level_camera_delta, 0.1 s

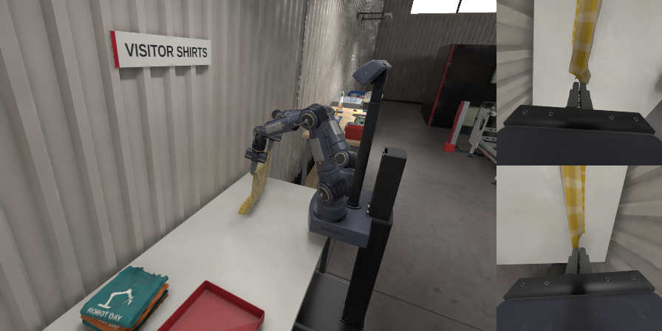R 160 573 1643, -16 99 5, -94 -17 29, 2. L 48 589 1314, -16 99 5, 94 17 -29, 2. Base. Camera 889, 2 39 92, 100 -4 0

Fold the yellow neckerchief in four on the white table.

R515515495500500500499 L517515495500500500498
